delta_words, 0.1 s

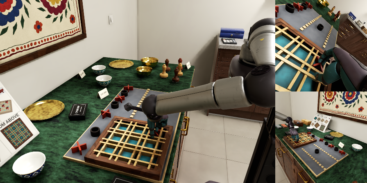R 68 581 739, 0 100 2, 29 -2 96, 31, tips 15 23 124, 24 69 124, 6 69 124, -10 40 65, -21 39 60. Base. Camera 643, 0 46 89, 100 1 0

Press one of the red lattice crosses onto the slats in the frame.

R up 3 near 2 tipnear 1 open 3t500499500i500502501m500502501r500500501l500500500 B500500500
